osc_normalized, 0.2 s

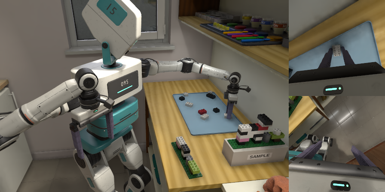R 278 -290 262, 0 0 -100, 0 -100 0, 128. L 470 599 23, 0 0 -100, 45 -89 0, 40. Base. Camera 822 -655 775, -58 68 -45, 77 64 -2

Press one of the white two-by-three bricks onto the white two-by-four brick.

[0.000, 0.000, 0.000, 0.000, 0.000, 0.000, -1.00, 0.000, 0.000, 0.000, 0.000, 0.000, 0.000, 0.68, 0.000, 0.000, 0.000]
